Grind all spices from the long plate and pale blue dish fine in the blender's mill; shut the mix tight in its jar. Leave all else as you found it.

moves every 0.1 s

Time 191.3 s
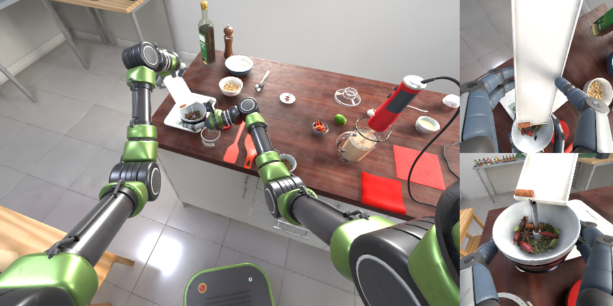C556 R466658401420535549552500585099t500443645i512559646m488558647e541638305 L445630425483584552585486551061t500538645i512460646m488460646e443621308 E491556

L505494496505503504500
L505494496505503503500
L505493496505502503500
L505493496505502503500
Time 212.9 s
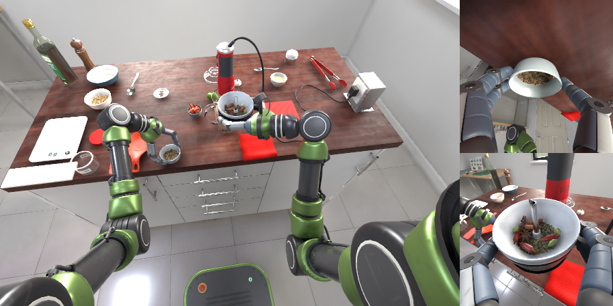C556 R506616366444535575580500560099t500442645i512558646m488558647e553654271 L443668363536591478552500585069t500542645i512457646m488455647e433644280 E491556

Li500501500
Lt500490499i500507500m500508500
Lt500478496i500514499m500515499
Lt500470492i500521497m500522497
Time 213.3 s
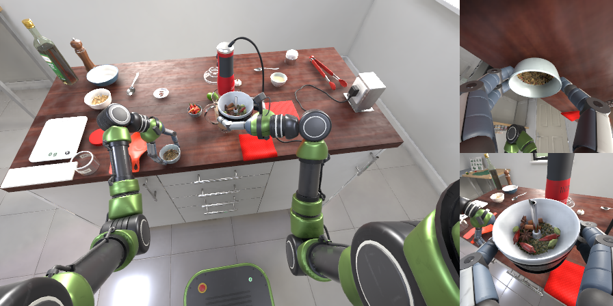C556 R506616366444535575580500560099t500442645i512558646m488558647e553654271 L443668363536591478552500585066t500540645i512458647m488456647e433644280 E491556

Lt500473493
Lt500473493i500523496m500524496
hold
hold
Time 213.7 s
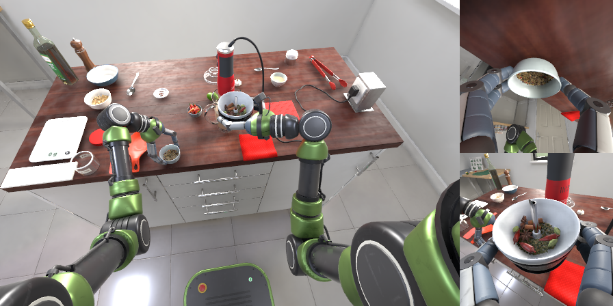C556 R506616366444535575580500560099t500442645i512558646m488558647e553654271 L443668363536591478552500585065t500539645i512458646m488456647e433644280 E491556

hold
hold
hold
hold
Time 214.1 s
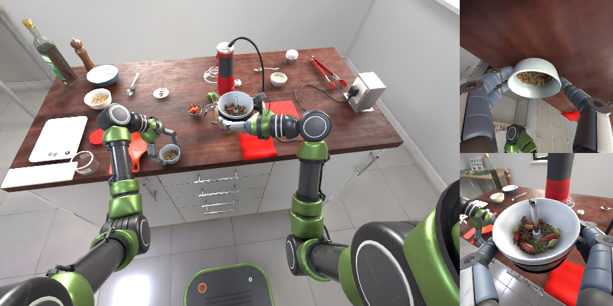C556 R506616366444535575580500560099t500442645i512558646m488558647e553654271 L443668363536591478552500585065t500539645i512458646m488456647e433644280 E491556

hold
hold
hold
hold
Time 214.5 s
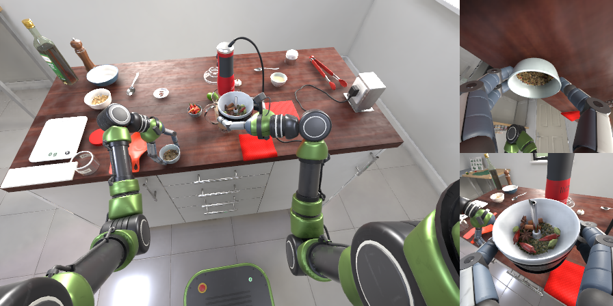C556 R506616366444535575580500560099t500442645i512558646m488558647e553654271 L443668363536591478552500585065t500539645i512458646m488456647e433644280 E491556

hold
hold
hold
hold
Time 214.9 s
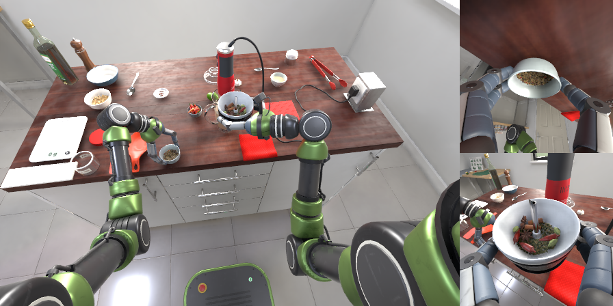C556 R506616366444535575580500560099t500442645i512558646m488558647e553654271 L443668363536591478552500585065t500539645i512458646m488456647e433644280 E491556

hold
hold
hold
hold
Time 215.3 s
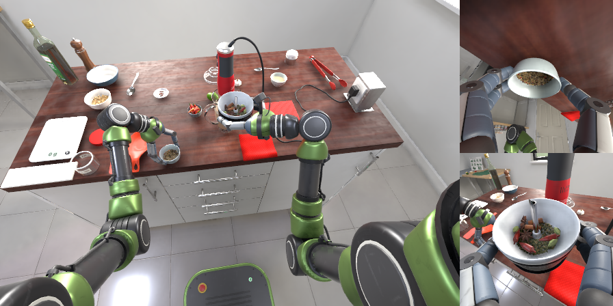C556 R506616366444535575580500560099t500442645i512558646m488558647e553654271 L443668363536591478552500585065t500539645i512458646m488456647e433644280 E491556

hold
hold
hold
hold
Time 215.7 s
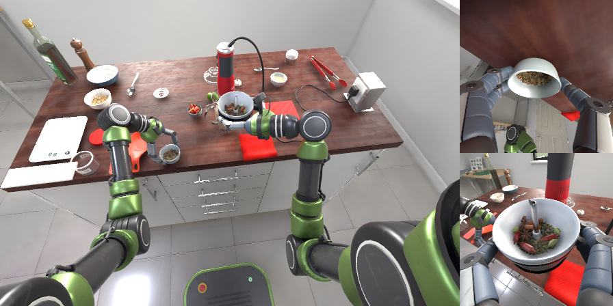C556 R506616366444535575580500560099t500442645i512558646m488558647e553654271 L443668363536591478552500585065t500539645i512458646m488456647e433644280 E491556

hold
hold
hold
hold
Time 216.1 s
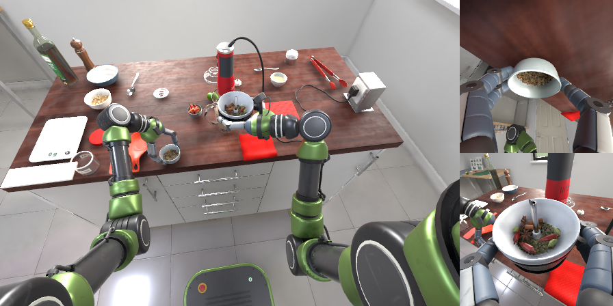C556 R506616366444535575580500560099t500442645i512558646m488558647e553654271 L443668363536591478552500585065t500539645i512458646m488456647e433644280 E491556

hold
hold
hold
hold
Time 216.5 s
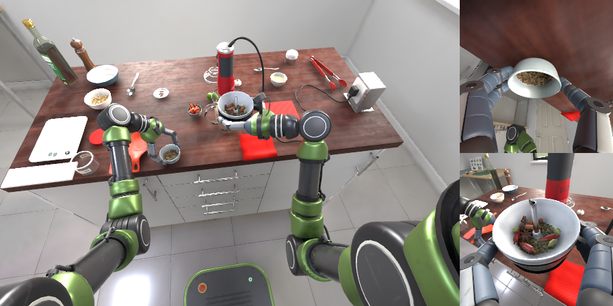C556 R506616366444535575580500560099t500442645i512558646m488558647e553654271 L443668363536591478552500585065t500539645i512458646m488456647e433644280 E491556

hold
hold
hold
hold
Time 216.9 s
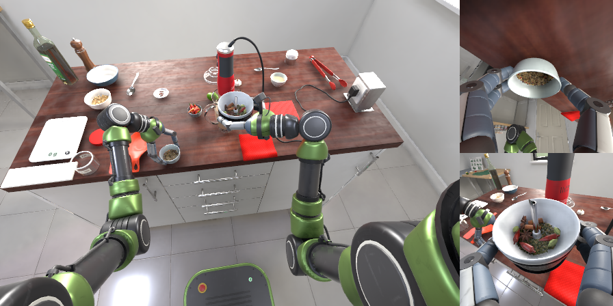C556 R506616366444535575580500560099t500442645i512558646m488558647e553654271 L443668363536591478552500585065t500539645i512458646m488456647e433644280 E491556

hold
hold
hold
hold
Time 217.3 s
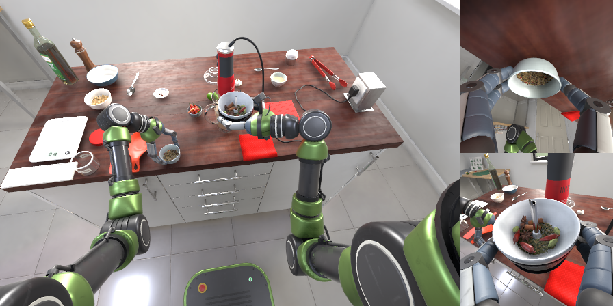C556 R506616366444535575580500560099t500442645i512558646m488558647e553654271 L443668363536591478552500585065t500539645i512458646m488456647e433644280 E491556

hold
hold
hold
hold
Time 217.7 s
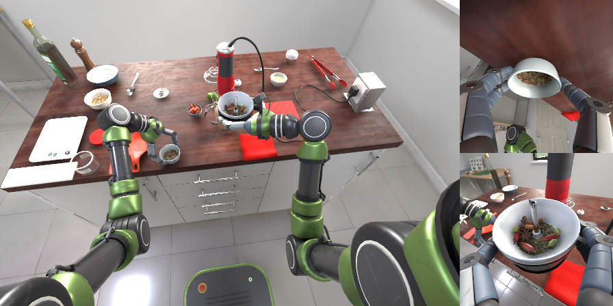C556 R506616366444535575580500560099t500442645i512558646m488558647e553654271 L443668363536591478552500585065t500539645i512458646m488456647e433644280 E491556

R479506501500497500500 L500484500
R458512503500493500500 L498470502
R439518504500491500500 L493458509501501500500
R433520505500490500500 L486454518502501501500
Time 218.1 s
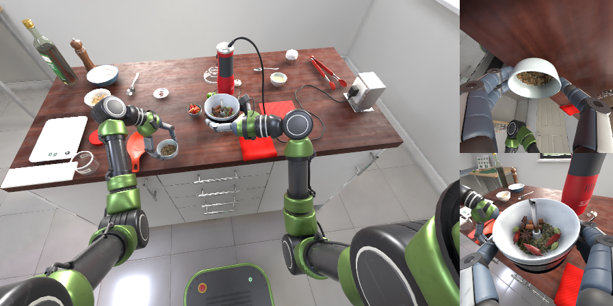C556 R493620367439535571576500565099t500442645i512558646m488558647e551654272 L442659365536591478552500585065t500539645i512458646m488456647e432643283 E491556

R431520505500489500500 L479454528503501501500
R432520505500489500500 L474453536504501501500
R432520505500489500500 L471454540504501501500
R432521504500489500500t500528499i500474501m500476500 L470454541504501501500
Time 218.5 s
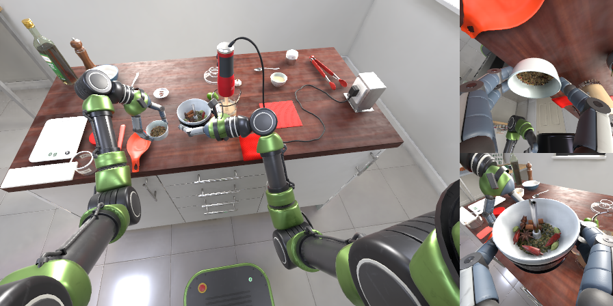C556 R471626369431536563568500574099t500442645i512558646m488558647e545652276 L434644376535592481553497585065t500539645i512458646m488456647e427633295 E491556

R431520504501489500500 L469455540505501501500
R431520504501489501500 L468457539505501501500
R432520505500489501500 L466461536506501501500
R432520505500489500500 L464466532506501501500
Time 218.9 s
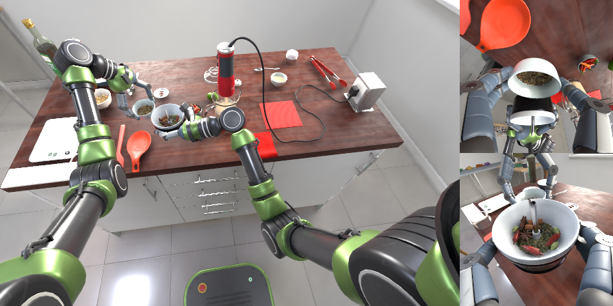C556 R449633371424535554558500581099t500442645i512558646m488558647e538649283 L423631389534593486554493584065t500539645i512458646m488456647e421619307 E491556

R432520505500489500500 L460474524507501502500
R432520505500490500500 L459482517507501502500
R432520505500490500500 L470490509506501502500
R432520506500490500500 L480496502
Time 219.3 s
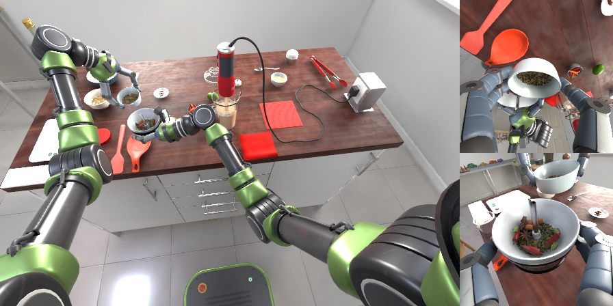C556 R429640373419535546549500587099t500442645i512558646m488558647e528643291 L412626395533594491556489582065t500539645i512458646m488456647e414609311 E491556

R433519506500489500500 L475505494505501501500
R437518505500490500500 L464512489507502502500
R455512503500493500500 L467512489507501502500
R475506500500496500500 L480508492505501501500
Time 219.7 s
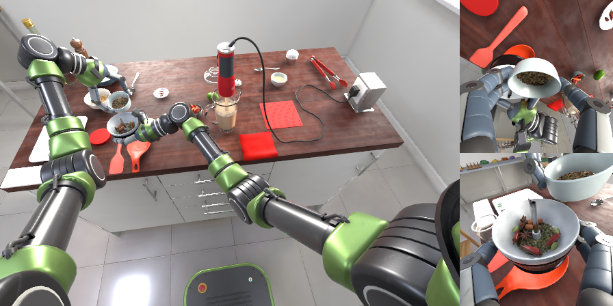C556 R406648374414535536538500592099t500442645i512558646m488558647e515633301 L400631392531595498556484581065t500539645i512458646m488456647e409612307 E491556

hold
L501499498
hold
hold
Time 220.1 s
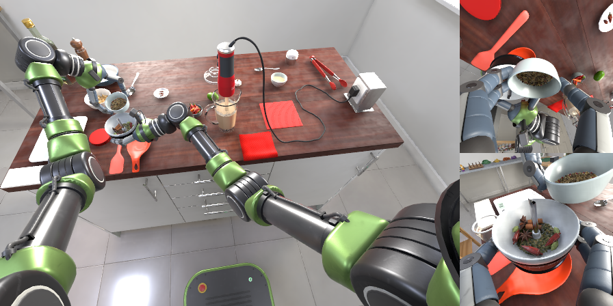C556 R405648374413535535537500593099t500442645i512558646m488558647e513631302 L399631392531595499557483581065t500539645i512458646m488456647e408613306 E491556

hold
hold
R501499500
hold
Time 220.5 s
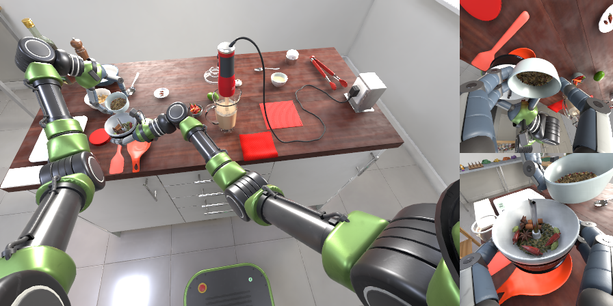C556 R405648374413535535537500593099t500442645i512558646m488558647e514631302 L399631392531595499556483581065t500539645i512458646m488456647e409613306 E491556

hold
hold
hold
hold
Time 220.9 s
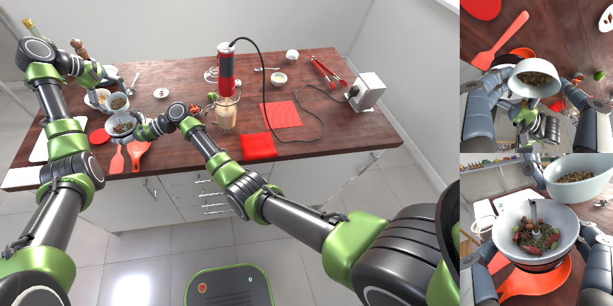C556 R405648374413535535537500593099t500442645i512558646m488558647e513631303 L399631392531595499556483581065t500539645i512458646m488456647e409613306 E491556

hold
L501498498501500500500
L501497497507500501500
L501496496515500503500
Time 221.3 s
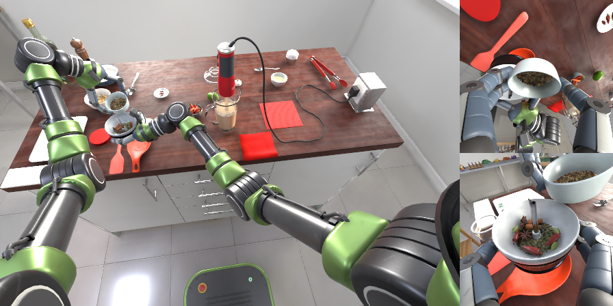C556 R405648374413535535537500593099t500442645i512558646m488558647e513631303 L399631392530595502557480580065t500539645i512458646m488456647e409614306 E491556

L502495495521500504500
L502494494523500505500
L503494494524500505500
L502495493524500505500
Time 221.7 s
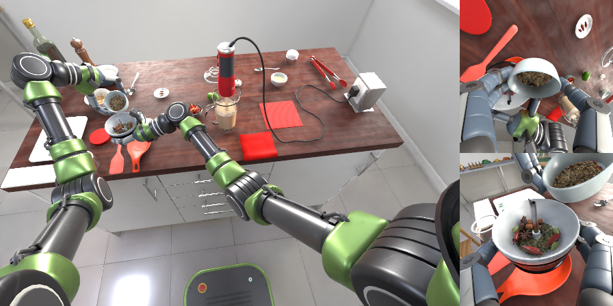C556 R405648374413535535537500593099t500442645i512558646m488558647e513631303 L399630391525593526558464573065t500539645i512458646m488456647e411624298 E491556

L503496493524500504500
L502497492524500504500t500474494
L503497492525500504500
L503498491525500504500
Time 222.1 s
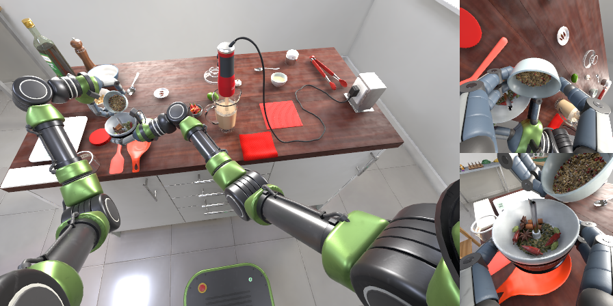C556 R405648374413535535537500593099t500442645i512558646m488558647e513631303 L399629390521584551560448561065t500539645i512458646m488456647e414635288 E491556

L503497491525500505500
L503497490524500505500
L503497490523500505500
L503497489522500504500
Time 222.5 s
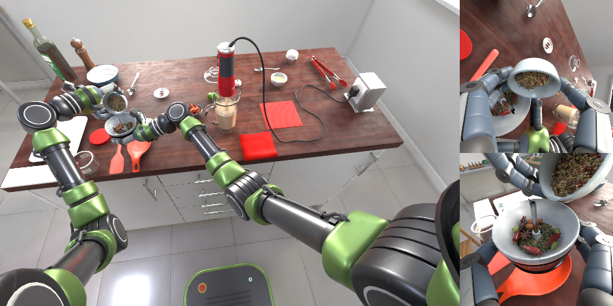C556 R405648375413535535537500593099t500442645i512558646m488558647e513631303 L400628388516568571564437545065t500539645i512458646m488456647e419643277 E491556

L503498490520500503500
L503498491517500503500
L503498493515500503500
L503499493514500503500
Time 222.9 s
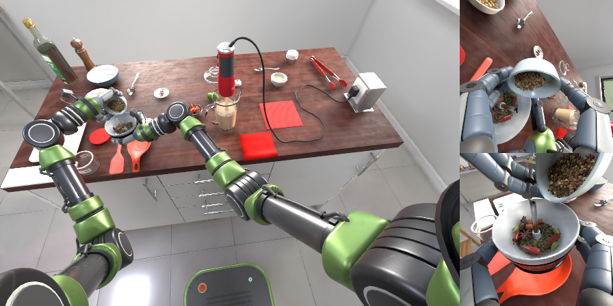C556 R405648375413535535537500593099t500442645i512558646m488558647e513631303 L400627386514554583566432533065t500539645i512458646m488456647e422648269 E491556

L502499493513500502500
L502499493513500502500
L502499493513500502500
L502499493514500503500
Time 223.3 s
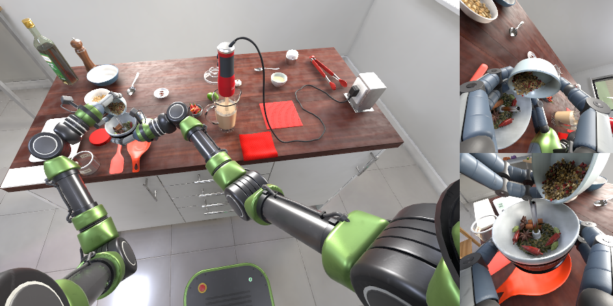C556 R405648375413535535537500593099t500442645i512558646m488558647e513631303 L400627384513541590568430522065t500539645i512458646m488456647e425651264 E491556

L503499493514500503500
L503499493514500503500
L503499493514500502500
L502499493514500502500
